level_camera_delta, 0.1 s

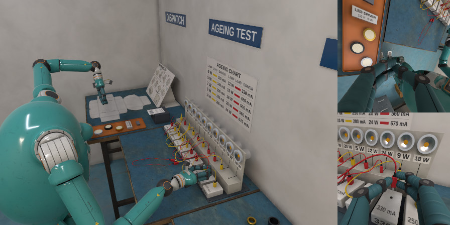R 152 731 856, 83 6 55, 56 -18 -81, 6, tips 0 -11 143, 12 13 145, -12 12 145. L -426 594 1351, 24 86 -45, 41 -51 -75, 0, tips 0 5 144, 12 -3 146, -12 -3 146. Base. Camera 824, -2 45 89, 100 3 0

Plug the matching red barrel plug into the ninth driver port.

R502508501503501500494t500507497i500494498m500493498 L500500500500500500501t500499500i500500499m500500499 B500500500
